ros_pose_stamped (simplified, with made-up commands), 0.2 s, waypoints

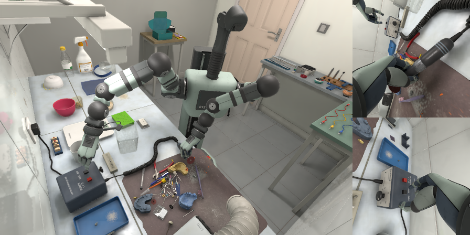R 484 -529 121, -4 -20 -98, 99 -11 -2, 26, tips 13 13 105, 13 66 106, 5 37 62, -9 34 55. L 385 -133 38, 26 13 -96, -41 91 2, 0, tips 13 -37 104, 20 -45 104, 5 -39 103, -8 -36 47. Base. Camera 942 -295 728, -77 12 -62, 6 99 11
right_pose: {position: {x: 0.4836, y: -0.5292, z: 0.1207}, orientation: {x: 0.739, y: 0.666, z: -0.084, w: 0.061}}
right_gripper: {position: 0.0259}
right_thumb: {thumb_x: 0.0127, thumb_y: 0.0128, thumb_z: 0.1047}
right_index: {index_x: 0.0130, index_y: 0.0657, index_z: 0.1055}
right_middle: {middle_x: 0.0051, middle_y: 0.0368, middle_z: 0.0622}
right_ring: {ring_x: -0.0085, ring_y: 0.0335, ring_z: 0.0554}
left_pose: {position: {x: 0.3846, y: -0.1330, z: 0.0381}, orientation: {x: -0.208, y: 0.967, z: 0.038, w: 0.142}}
left_gripper: {position: 0.0000}
left_thumb: {thumb_x: 0.0130, thumb_y: -0.0365, thumb_z: 0.1038}
left_index: {index_x: 0.0197, index_y: -0.0447, index_z: 0.1040}
left_middle: {middle_x: 0.0047, middle_y: -0.0390, middle_z: 0.1026}
left_ring: {ring_x: -0.0084, ring_y: -0.0359, ring_z: 0.0469}
base: {forward: 0.0000, left: 0.0000, turn_left: 0.000}

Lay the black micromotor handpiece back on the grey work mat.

right_pose: {position: {x: 0.4798, y: -0.5268, z: 0.1206}, orientation: {x: 0.803, y: 0.588, z: -0.097, w: 0.019}}
right_gripper: {position: 0.0180}
right_thumb: {thumb_x: 0.0127, thumb_y: 0.0217, thumb_z: 0.1037}
right_index: {index_x: 0.0130, index_y: 0.0557, index_z: 0.1045}
right_middle: {middle_x: 0.0051, middle_y: 0.0368, middle_z: 0.0621}
right_ring: {ring_x: -0.0086, ring_y: 0.0335, ring_z: 0.0544}
left_pose: {position: {x: 0.3838, y: -0.1313, z: 0.0353}, orientation: {x: -0.204, y: 0.970, z: 0.034, w: 0.129}}
left_thumb: {thumb_x: 0.0113, thumb_y: -0.0455, thumb_z: 0.1004}
left_index: {index_x: 0.0184, index_y: -0.0394, index_z: 0.1028}
left_middle: {middle_x: 0.0044, middle_y: -0.0353, middle_z: 0.1006}
left_ring: {ring_x: -0.0084, ring_y: -0.0358, ring_z: 0.0472}
base: {forward: 0.0001, left: -0.0001, turn_left: 0.000}
